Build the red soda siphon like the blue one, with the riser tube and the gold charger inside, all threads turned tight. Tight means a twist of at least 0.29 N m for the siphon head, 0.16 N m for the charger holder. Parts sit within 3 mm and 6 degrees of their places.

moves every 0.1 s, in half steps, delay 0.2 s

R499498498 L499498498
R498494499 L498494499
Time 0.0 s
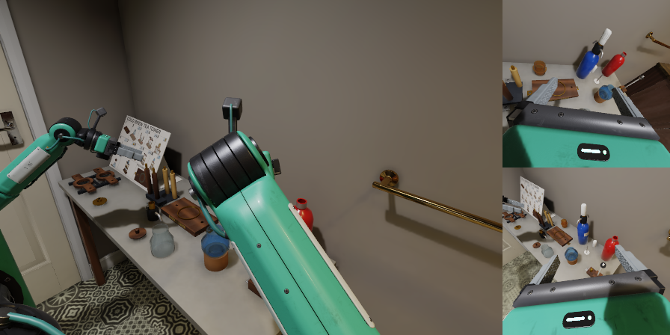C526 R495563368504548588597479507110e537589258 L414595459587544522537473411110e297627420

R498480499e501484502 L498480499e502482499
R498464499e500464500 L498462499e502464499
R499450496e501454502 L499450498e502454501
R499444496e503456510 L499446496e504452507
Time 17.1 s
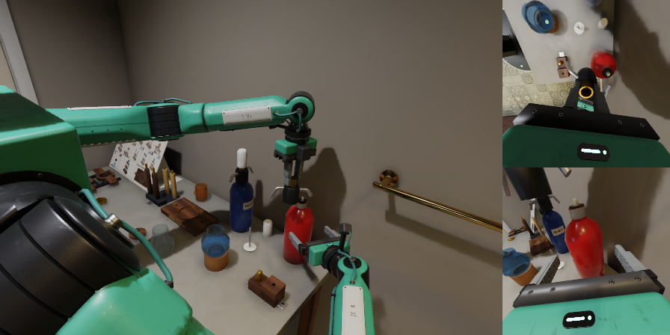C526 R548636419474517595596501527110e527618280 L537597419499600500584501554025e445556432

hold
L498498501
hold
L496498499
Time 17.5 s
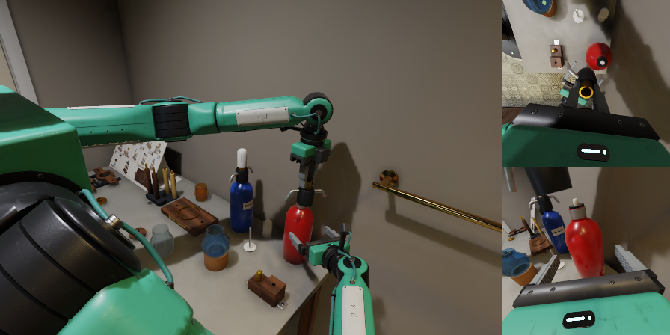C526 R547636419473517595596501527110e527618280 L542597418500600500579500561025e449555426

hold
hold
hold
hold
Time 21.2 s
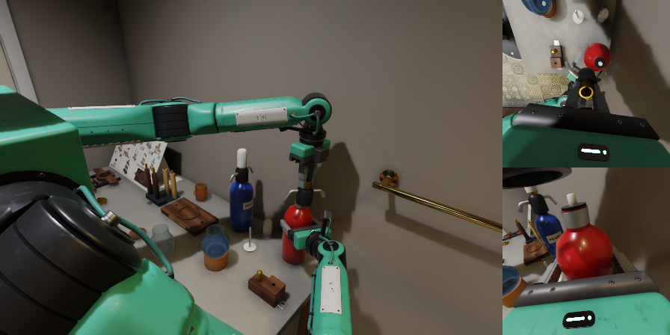C526 R539637434474516595597500526089e525621291 L542598418500600500579500561025e448555427

R480500483
R490506493
R495504497
hold
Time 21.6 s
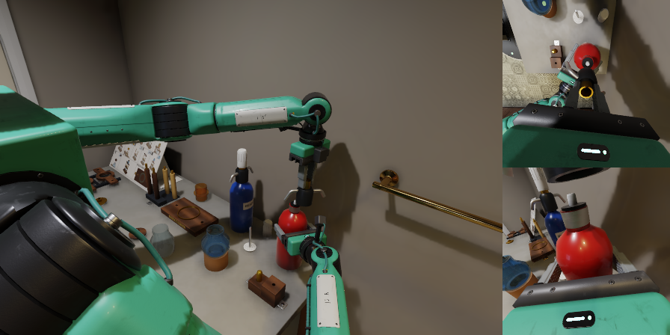C526 R535638429474516595597500526089e524622287 L542597418500600500579500561025e448555427

hold
hold
L479502514
L465510529501498502500
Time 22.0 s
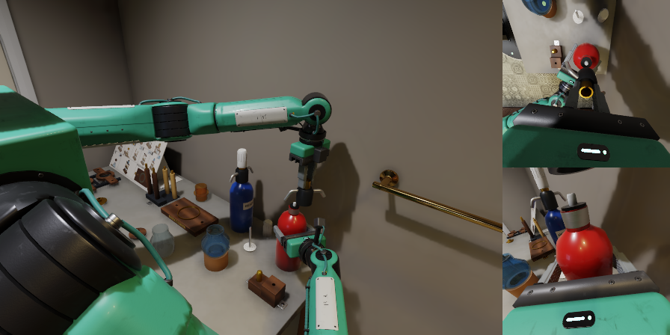C526 R535639429474515595597500526089e523622286 L542597418500600500579500561025e448555427

L467518528
L479520514500500500500
L491522505
L496522499
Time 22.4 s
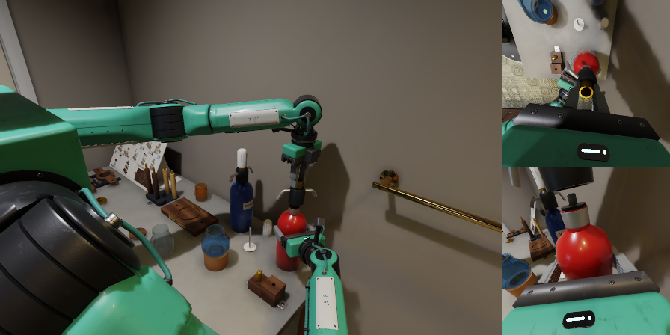C526 R534639429474516595597500526089e524622286 L537601423500600500579500561025e444558434

L496522499
L496520501
L496510501
hold
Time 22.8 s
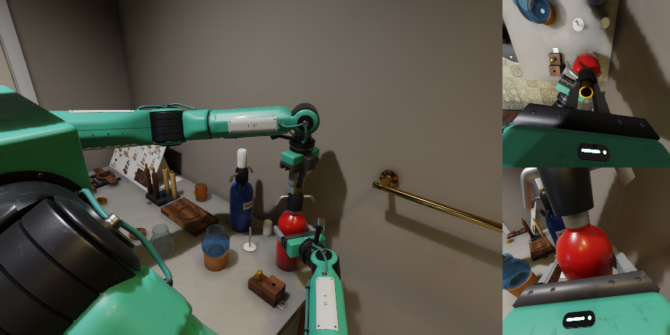C526 R535639429474515595597500526089e524622287 L537607423499600501579500561025e443561434

L496498499
hold
L496498501500508500500
L496498501500550500500
L498498499500594500500
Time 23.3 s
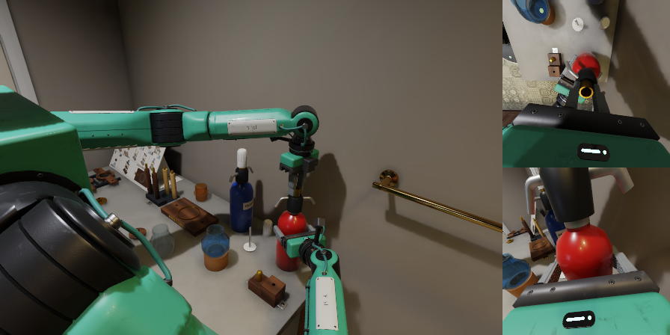C526 R535639429474515595597500526089e524622287 L537607423500600501580500560025e443561434

L498498499500616500500
L496498499500622500500
L496498499500622500500
L496498499500620500500
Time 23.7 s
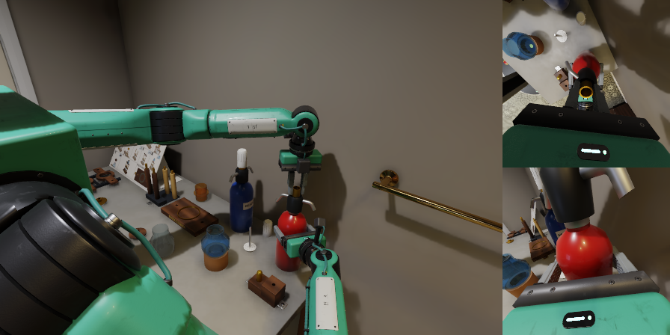C526 R535639429474515595597500526089e523622287 L537607423500600501599500486025e443559434

L498498499500620500500
L496498499500622500500
L496498499500622500500e507498494
L496498499500620500500
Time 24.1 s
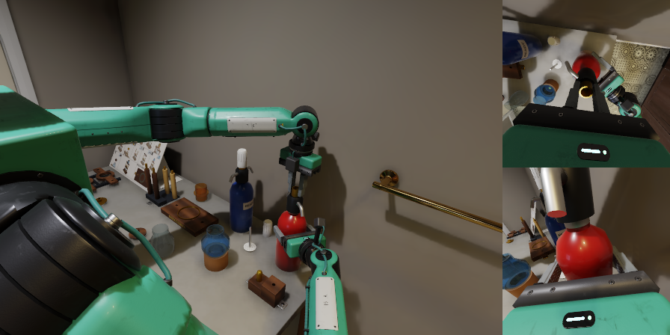C526 R535639429474515595597500526089e523622287 L537607423500600501550501414025e443558435

L496498499500620500500
L496498499500622500500
L496498499500622500500
L496498499500622500500
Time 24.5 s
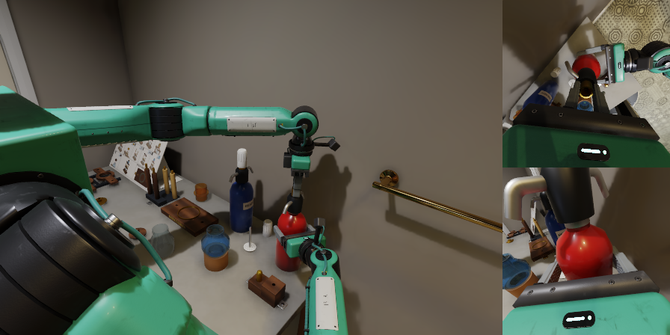C526 R534639429474516595597500526089e524622286 L537607423500600501464501407025e443557435

L496498499500622500500
L496498499500620500500
L496498499500622500500
L496498499500622500500
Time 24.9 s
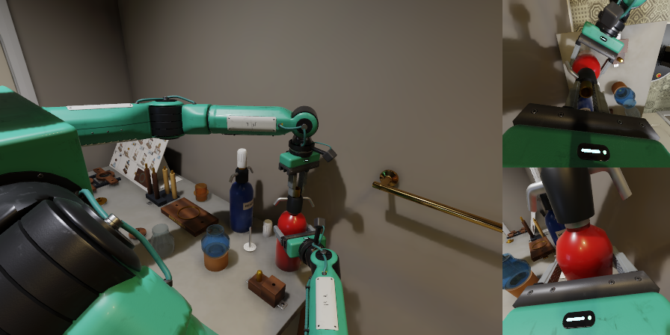C526 R535639429474515595597500526089e524622287 L537607423500600500405500469025e443555435

L494498500500620500500
L494498500500622500500
L496498501500622500500
L496498501500612500500
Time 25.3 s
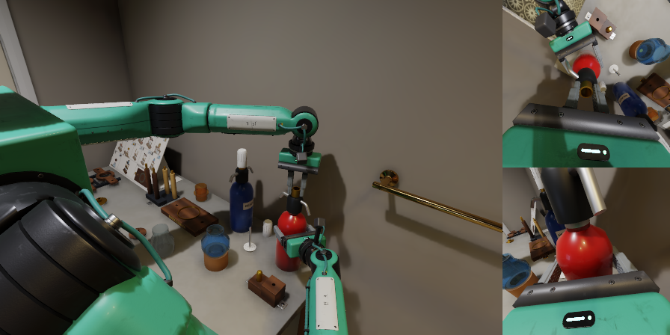C526 R534639429474515595597500526089e524622286 L537607423500600500417500556025e443554436

L496498499500572500500
L496500499500528500511
hold
hold
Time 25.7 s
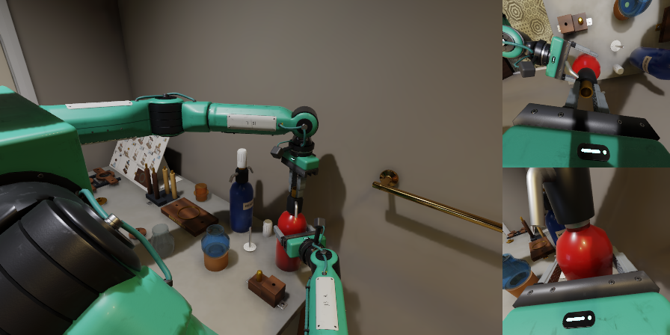C526 R535639429474515595597500526089e524622286 L537608423500600500458500591035e443554436

hold
L496496499500492500500
L496496499502450499500
L496496499502406499500e503510495
L498498499500384500500
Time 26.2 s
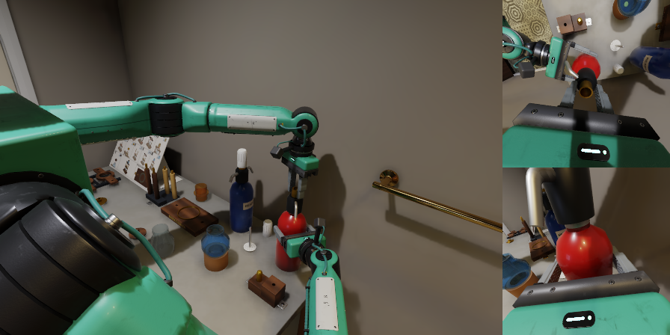C526 R535639429474515595597500526089e523622286 L537608423499600500452499588036e443554435

L498498499500380500500
L498498499500380500500
L496498499500380500500
L496498499502380499500
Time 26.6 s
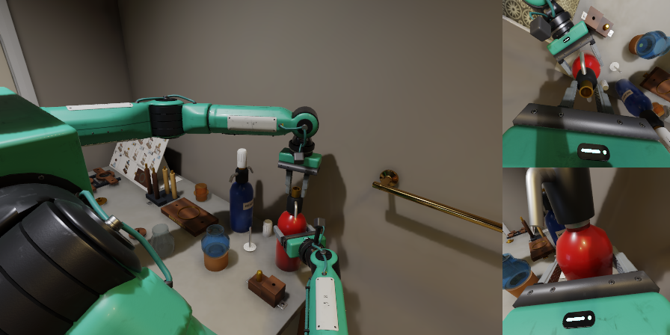C526 R535639429474515595597500526089e524622286 L537608423500600501403499523036e443555435

L498496501502382499500
L498498499499380498500e506514492
L496498499499380498500
L496498499500380500500
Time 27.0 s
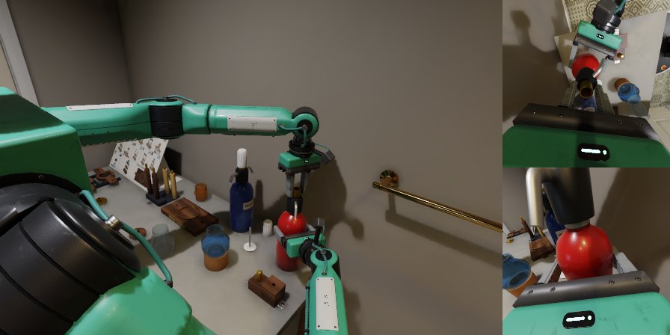C526 R535639429474515595597500526089e523622287 L537608423500600501421500439036e443556435

L496498501500378500500
L498498501502380499500
L496498501502380499500
L496496499500380500500
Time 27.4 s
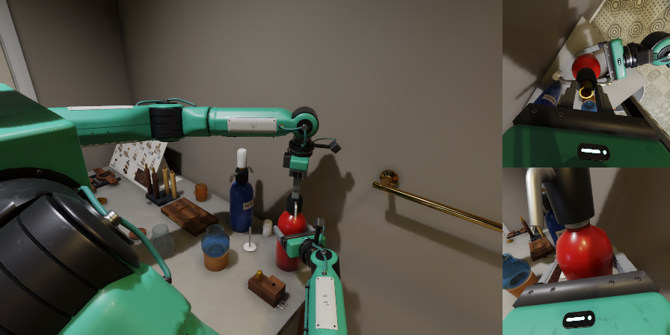C526 R535639429474515595597500526089e523622287 L537608423500600501497501400036e443558435

L496496499500380500500
L496498499500380500500
L496498499500380500500e504516491
L494498502500380500500
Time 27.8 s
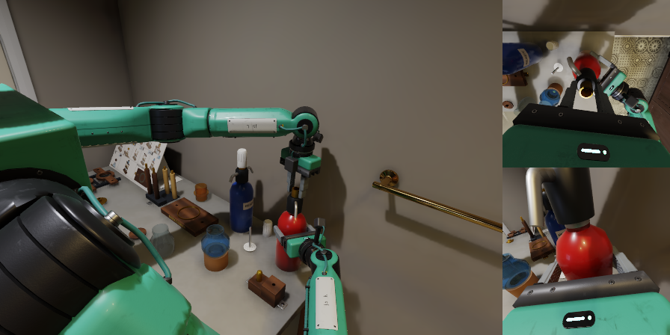C526 R535639429474515595597500526089e523622287 L537608423500600501576501435036e443559434

L494498500500380500500
L496496501500380500500
L496498499500386500500
L496498499500428500500
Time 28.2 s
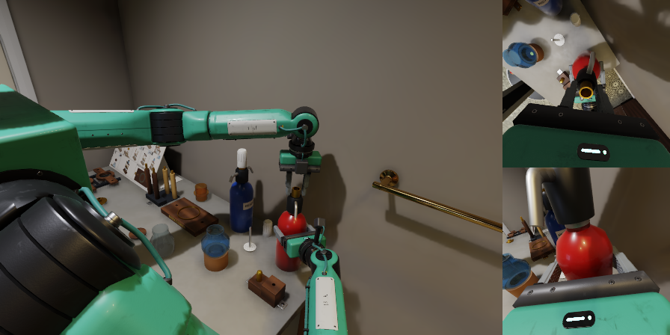C526 R535639429474515595597500526089e523622287 L537608423500600501599500517036e443561434

L496498499500474500477
hold
hold
hold
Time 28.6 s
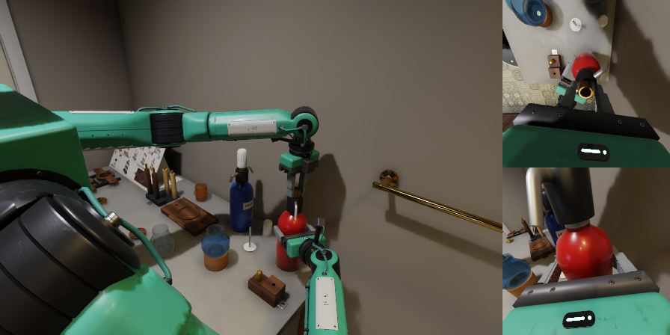C526 R535639429474515595597500526089e523622287 L537608423500600501582500557024e443562434

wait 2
L496498499500550500500
L496498499500598500500
L498498501500618500500
L498498501500618500500
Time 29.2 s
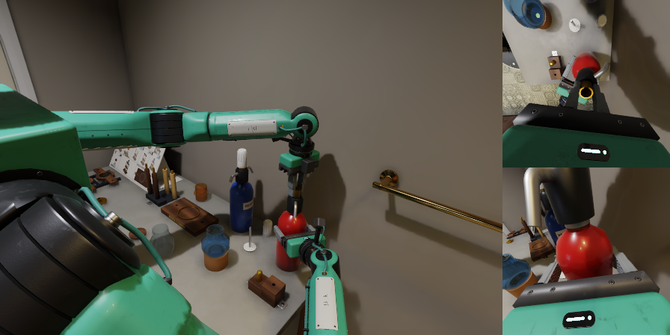C526 R535639429474515595597500526089e523622287 L537608423500600501594500535024e443561434

L498498499500620500500
L496498499500620500500
L496498499500620500500
L496498499500620500500
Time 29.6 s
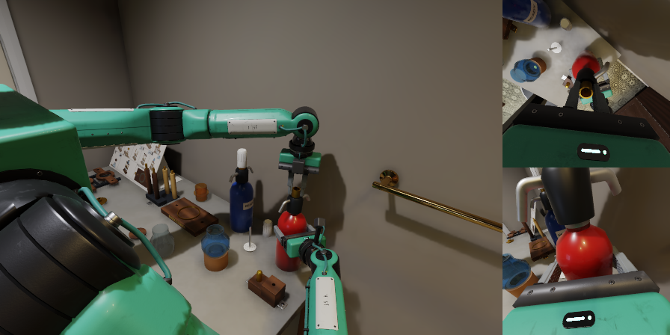C526 R535639429474515595597500526089e523622287 L537608423500600501587501450024e443559434

L496498499500620500500
L496498499500620500500
L496498499500620500500
L496498499500620500500e504504493
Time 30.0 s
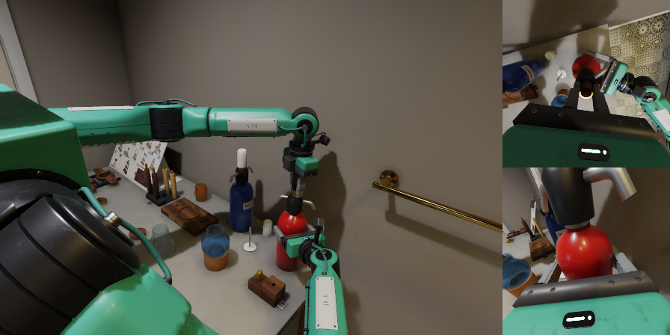C526 R534639429474516595597500526089e523622287 L537608423500600501517501401024e443557435

L496498499500620500500
L496498499500620500500
L496498499500620500500
L496498499500620500500
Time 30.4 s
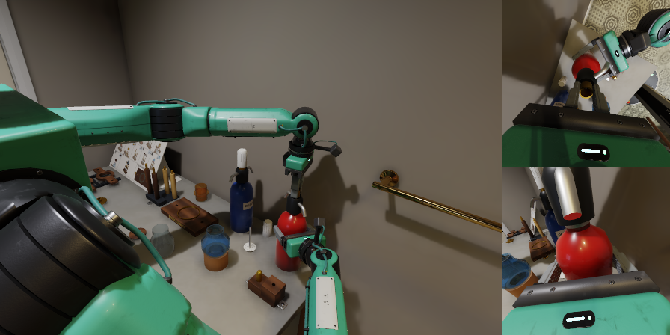C526 R535639429474516595597500526089e523622287 L537608423500600501434501425024e443557435

L494498500500620500500
L494498500500620500500
L496498499500620500500
L496498501500620500500
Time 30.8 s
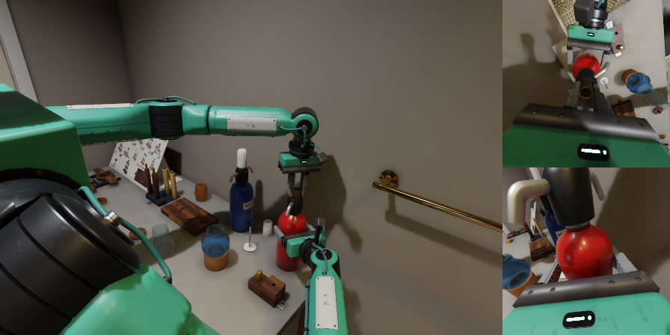C526 R535639429474516595597500526089e523622287 L537608423500600501400500504024e443555435

L496498501500622500500
L496498501500612500500
L496498499500570500500
L496498499500526500512
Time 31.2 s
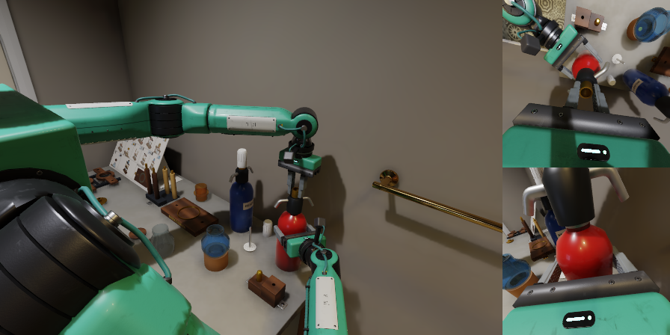C526 R535639429474516595597500526089e523622287 L537608423500600500440500580024e443554436

hold
hold
hold
L496498499500492500500
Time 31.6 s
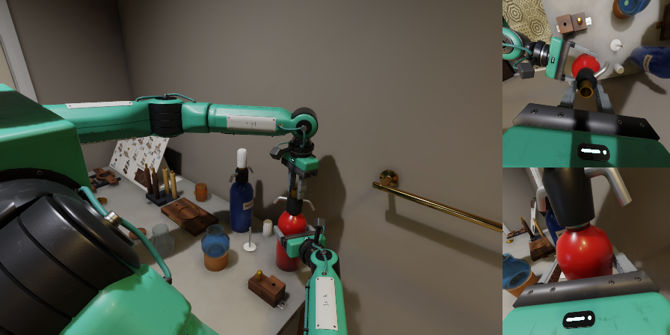C526 R535639429474515595597500526089e523622287 L537608423500600500458500591036e443554436

L496498499500450500500
L498498499500406500500
L498496499500384500500e504510493
L496496499500382500500
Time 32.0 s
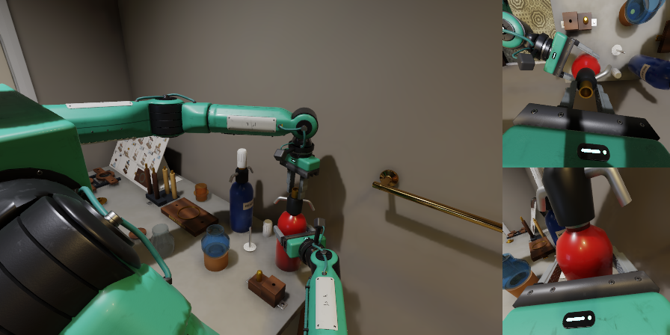C526 R535639429474515595597500526089e523622287 L537608423500600500429500570036e443554435

L496498499500380500500
L498498501500378500500
L498498499500380500500
L496498499502382499500
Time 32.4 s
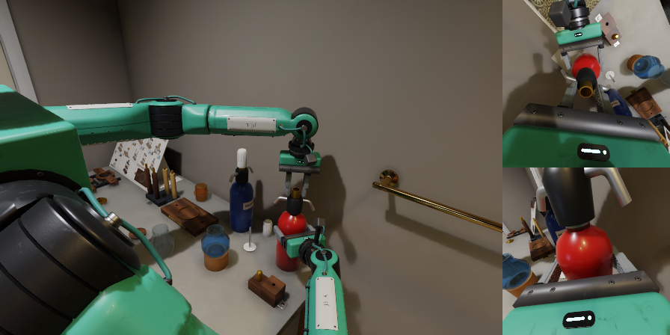C526 R535639429474515595597500526089e523622287 L537608423500600500401500489036e443556435

L496498499502380499500
L496498501500378500500e506510492
L498498501500380500500
L498498499500380500500
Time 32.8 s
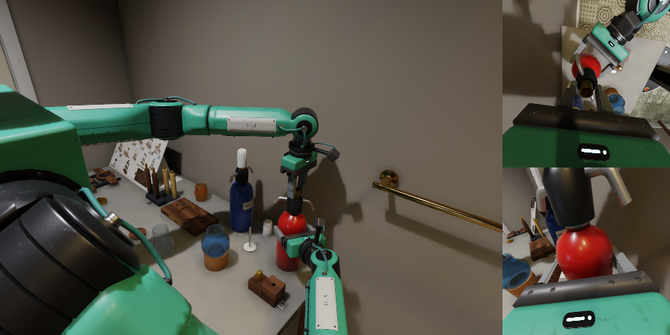C526 R534639429474515595597500526089e523622286 L537608423500600501445501416036e443557435

L496496499500380500500
L494498500500380500500
L496498501502380499500e505512490
L496498501502380499500
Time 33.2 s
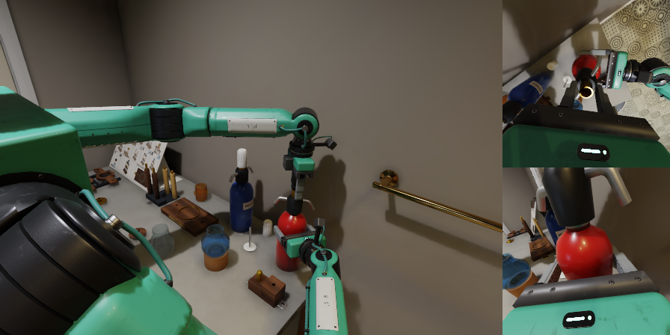C526 R535639429474515595597500526089e524622286 L537608423500600501530501405036e443558435

L496496499500380500500
L496498499500380500500
L496498499500380500500
L496498499500380500500
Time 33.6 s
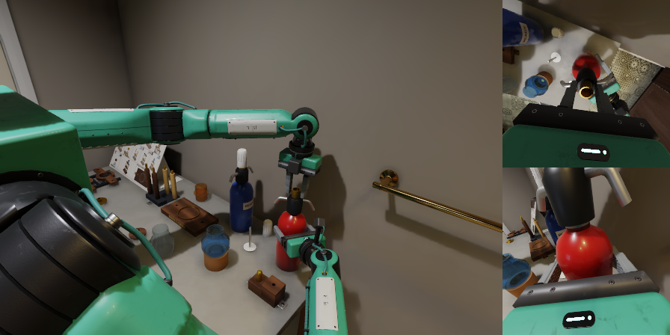C526 R535639429474515595597500526089e523622286 L537608423500600501593501464036e443560434

L496496501500380500500
L496496499500388500500
L496498499500430500500
L496498499500474500477
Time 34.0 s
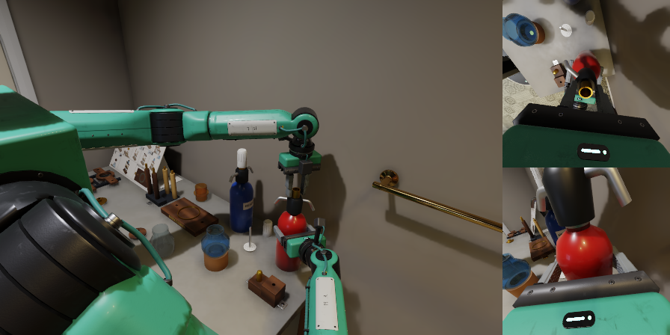C526 R535639429474515595597500526089e523622286 L537608423500600500588500547036e443561434

hold
hold
hold
hold
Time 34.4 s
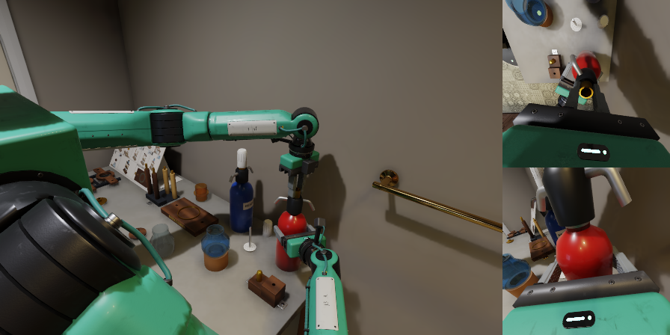C526 R535639429474515595597500526089e523622287 L537608423499600500582500557024e443561434

hold
L496498501500550500500
L496498501500598500500e504500493
L496498499500618500500
L498498499500620500500
L498498499500620500500
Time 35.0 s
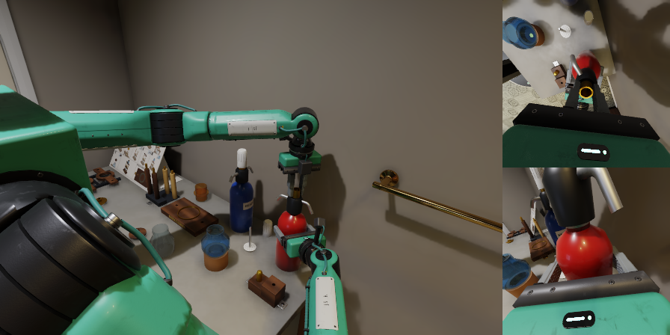C526 R535639429474515595597500526089e523622287 L537608423499600501600500503024e443561434

L496498499500620500500
L496498499500620500500
L496498499500618500500
L496498499500620500500
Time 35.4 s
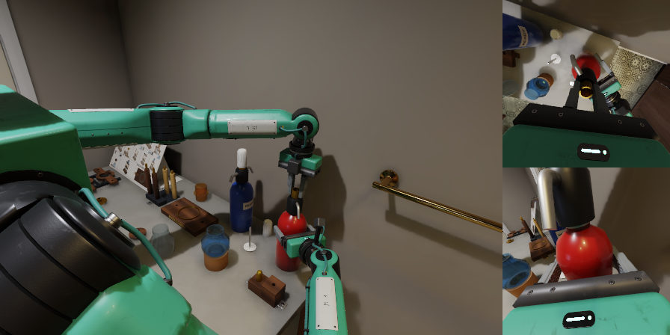C526 R535639429474515595597500526089e523622287 L537608423500600501566501425024e443559434

L496498499500620500500
L496498499500620500500
L496498499500620500500
L496498499500622500500
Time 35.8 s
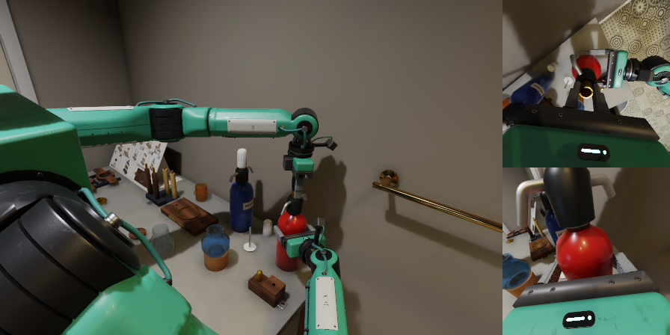C526 R534639429474516595597500526089e523622287 L537608423500600501484501401024e443557435

L496498499500620500500
L496498499500620500500
L496498499500620500500
L496498499500620500500
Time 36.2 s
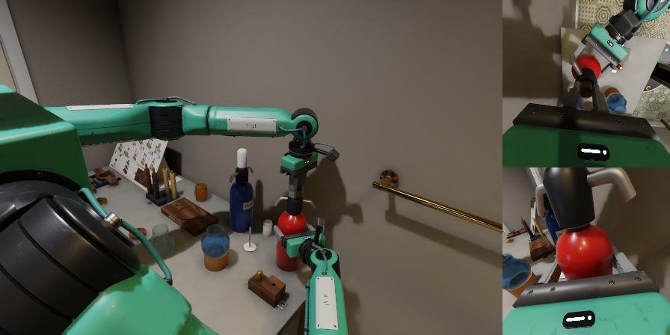C526 R535639429474516595597500526089e523622287 L537609423500600501413501451024e443556435

L496498499500620500500
L496498499500620500500
L496498499500620500500e504506493
L496498501500620500500
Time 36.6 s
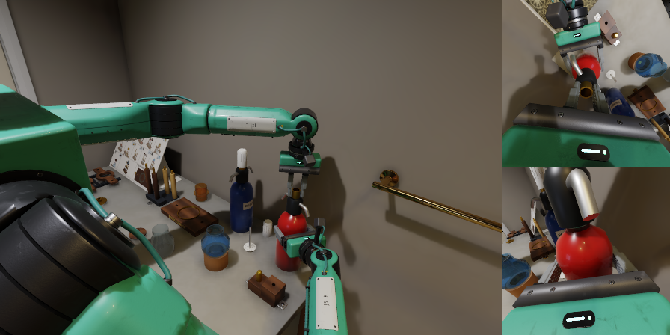C526 R535639429474515595597500526089e523622287 L537609423500600501407500537024e443555435

L496498501500612500500
L496498499500570500500
L496498499500526500512
hold
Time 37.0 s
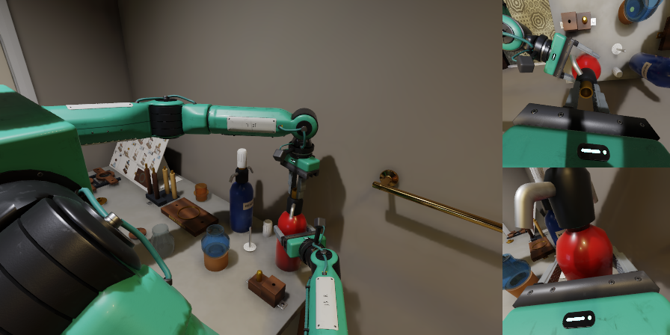C526 R535639429474515595597500526089e523622287 L537609423500600500456500590024e443555435

hold
hold
L496496499500492500500
L496496499500450500500
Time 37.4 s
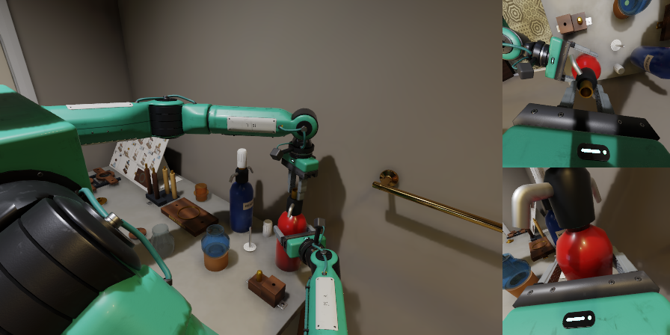C526 R535639429474515595597500526089e523622287 L537609423500600500458500591036e443555435

L496498499500406500500
L496498499500386500500
L498498499502380499500
L498498499502380499500
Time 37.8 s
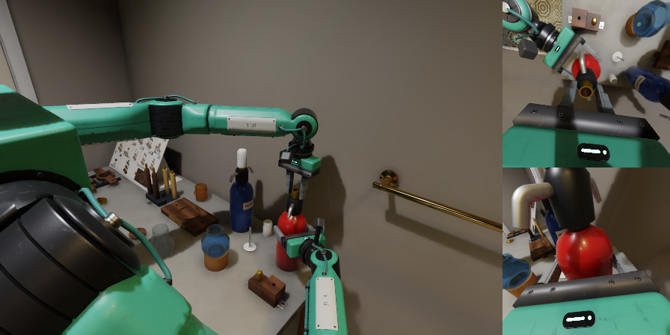C526 R535639429474515595597500526089e523622287 L537609423500600500416500554036e443555435

L498498499500380500500
L496498501500380500500
L496498501500378500500e502510493
L496496499500380500500
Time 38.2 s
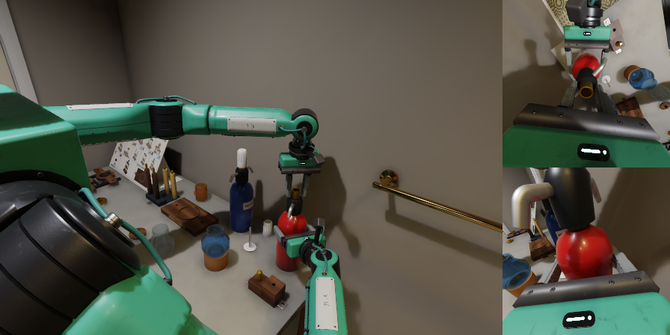C526 R535639429474515595597500526089e523622287 L537609423500600501405500468036e443556435

L498496499500380500500
L498498499502380499500
L496500499502380499500
L496498499500380500500
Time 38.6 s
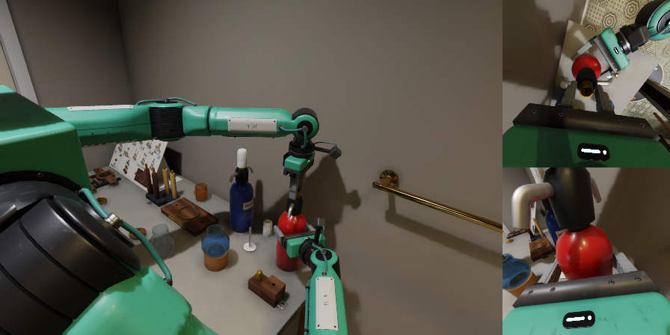C526 R535639429474515595597500526089e523622286 L537609423500600501465501407036e443557435

L496496501499380498500e506516492
L496496501502380499500
L496498501500378500500
L496498499500380500500
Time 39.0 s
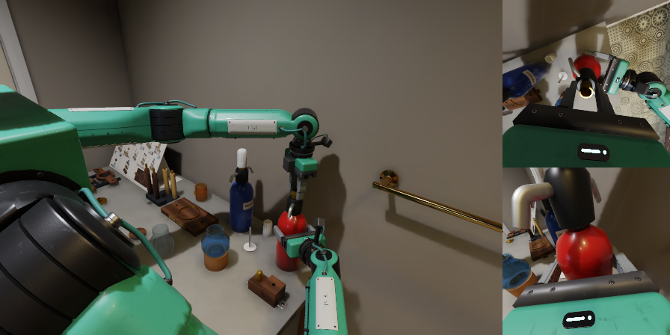C526 R535639429474515595597500526089e523622287 L537609423500600501550501414036e443559434

L496498499500380500500
L496498499502380499500
L496498499502380499500
L494498500500380500500
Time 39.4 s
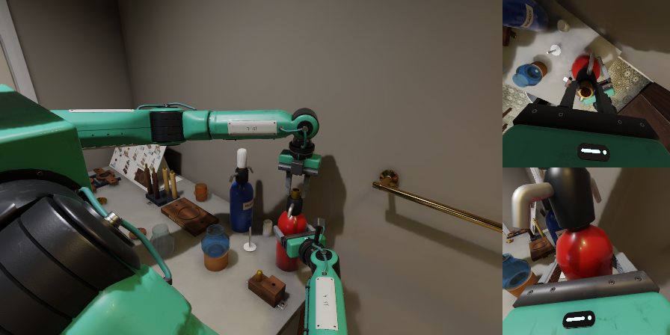C526 R535639429474515595597500526089e523622287 L537609423500600501599500485036e443561434

L494496500500388500500
L496498501500430500500
L498498499500474500477
hold
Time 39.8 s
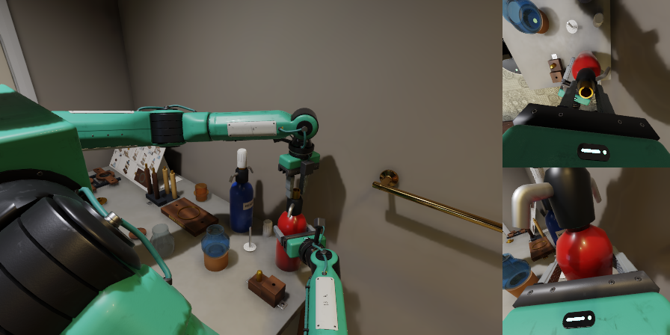C526 R534639429474515595597500526089e523622287 L537609423500600501583500555036e443562434

hold
hold
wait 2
L496498501500546500500
L496498501500594500500
